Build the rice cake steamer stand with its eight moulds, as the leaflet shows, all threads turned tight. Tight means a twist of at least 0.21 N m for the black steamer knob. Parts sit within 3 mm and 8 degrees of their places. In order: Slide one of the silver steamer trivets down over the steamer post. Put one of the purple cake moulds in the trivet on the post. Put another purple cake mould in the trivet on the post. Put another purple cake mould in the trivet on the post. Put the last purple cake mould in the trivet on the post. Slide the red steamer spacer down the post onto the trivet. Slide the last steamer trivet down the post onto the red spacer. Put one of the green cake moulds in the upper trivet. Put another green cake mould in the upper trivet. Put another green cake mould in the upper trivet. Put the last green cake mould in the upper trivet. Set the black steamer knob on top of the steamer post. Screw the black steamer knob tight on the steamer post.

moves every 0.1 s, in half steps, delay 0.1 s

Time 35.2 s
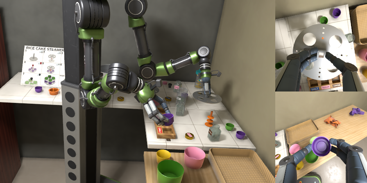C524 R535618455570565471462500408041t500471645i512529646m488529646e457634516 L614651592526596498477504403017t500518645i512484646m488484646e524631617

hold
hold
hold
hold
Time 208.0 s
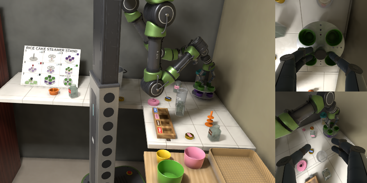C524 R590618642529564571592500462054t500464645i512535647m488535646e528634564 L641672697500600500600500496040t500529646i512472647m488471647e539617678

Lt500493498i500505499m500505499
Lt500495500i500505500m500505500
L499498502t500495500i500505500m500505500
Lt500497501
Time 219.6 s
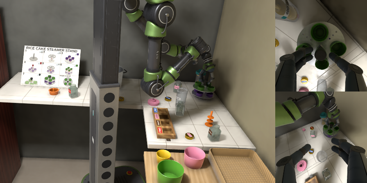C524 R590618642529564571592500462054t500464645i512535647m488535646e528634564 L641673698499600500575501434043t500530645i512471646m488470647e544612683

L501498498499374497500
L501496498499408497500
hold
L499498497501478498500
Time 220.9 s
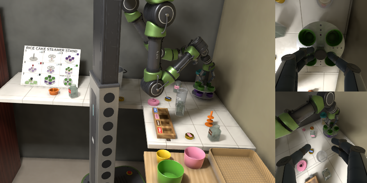C524 R590618642529564571592500462054t500464645i512535647m488535646e528634564 L641672698500600500600500497033t500525645i512474646m488475646e539617678

L497498501500502500500t500497501i500504501
L497498501500512500500t500501500i500504500m500504500
L497498501500528500500t500497499i500502499m500502499
L497498501500558500500t500492497i500504498m500505498
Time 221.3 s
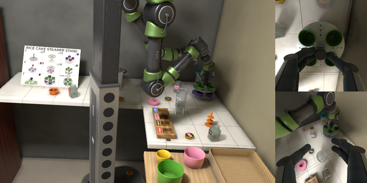C524 R590618642529564571592500462054t500464645i512535647m488535646e528634564 L641672698500600500600500494026t500522646i512479647m488480647e539617678

L498498499500586500500t500487496i500507498m500508498
L498498499498608499500i500507498m500507498
L497498498498618499500t500487496i500508498m500508498
L497498498498624499500m500509497
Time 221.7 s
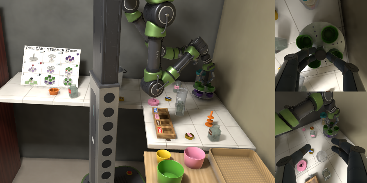C524 R590618642529564571592500461054t500464645i512535647m488535646e528634564 L641672698499600501587501451023t500520645i512480646m488481646e544613682

L497498498498624499500t500487495i500509497m500510497
L496498499497624501500
L496498499497618501500
L496498499497586501500
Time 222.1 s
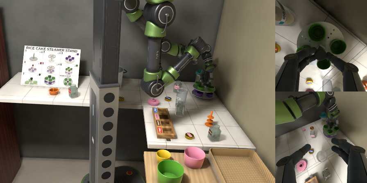C524 R590618642530564571592500461054t500464645i512535647m488535646e528634564 L641673697500600501538501407022t500520645i512480646m488481646e555601688

L496496499497550501500
hold
hold
hold
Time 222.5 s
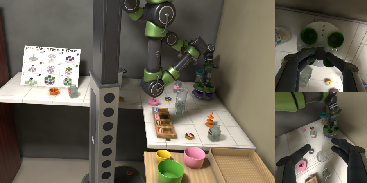C524 R590618642529564571592500462054t500464645i512535647m488535646e528634564 L641673697500600500509500400022t500520645i512480646m488481646e560594689

hold
L497498498t500494498i500505499m500505499
L497498498501500498500t500501500i500501500m500501500
L495498497t500502500i500499500m500499500
L495498497501494498500t500502500i500497500m500497500
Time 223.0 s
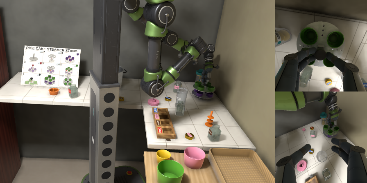C524 R590618642530564571592500462054t500464645i512535647m488535646e528634564 L641672697500600500509500400025t500521645i512479646m488480647e559595689

L498500496500460500500t500503500i500496500m500496500
L499500497500422500500t500507500i500492500m500491500
L498500499500390500500t500507500
L496496499500374500500t500506500
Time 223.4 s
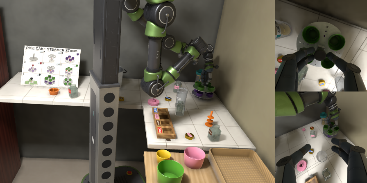C524 R590618642529564571592500462054t500464645i512535647m488535646e528634564 L641673697499600501540501408038t500527645i512472646m488473647e553603687

L497496498501370498500i500498500
L498496499499368497500
L499498497499368497500
L501498498499374497500
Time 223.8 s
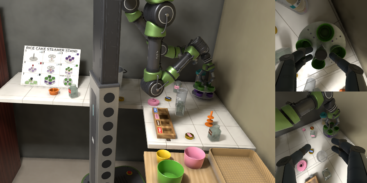C524 R590618642529564571592500462054t500464645i512535647m488535646e528634564 L641673698499600501590502457043t500530645i512471646m488470647e542614681

L501498498499408497500
hold
L498498499499478497500
hold
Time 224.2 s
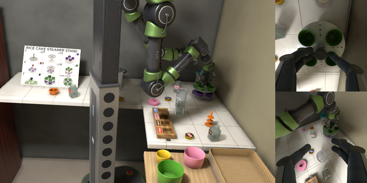C524 R590618642529564571592500462054t500464645i512535647m488535646e528634564 L641673698500600500600500495043t500530645i512471646m488470647e539617678

hold
hold
L498498499
Lt500493500i500508500m500508500
Lt500499500i500501500m500501500
